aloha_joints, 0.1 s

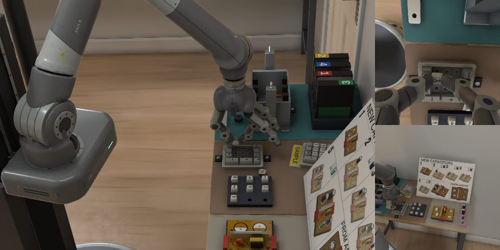R joints -74 33 -48 115 19 55 -20, 458 277 61, 0 0 -100, 98 21 0, 10, tips 0 -18 176, 30 112 166, 0 15 178, -30 113 166. Torso joints 687. Camera 812 -1008 1180, -28 73 -63, 95 30 -7
[-1.294, 0.581, -0.834, 1.999, 0.337, 0.954, -0.342, 0.07, 0.000, -0.018, 0.176, 0.030, 0.112, 0.166, 0.000, 0.015, 0.178, -0.030, 0.113, 0.166, 0.687]

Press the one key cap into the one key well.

[-1.279, 0.592, -0.817, 2.004, 0.356, 0.933, -0.358, 0.00, 0.000, -0.015, 0.175, 0.030, 0.113, 0.166, 0.000, 0.011, 0.176, -0.030, 0.113, 0.166, 0.687]
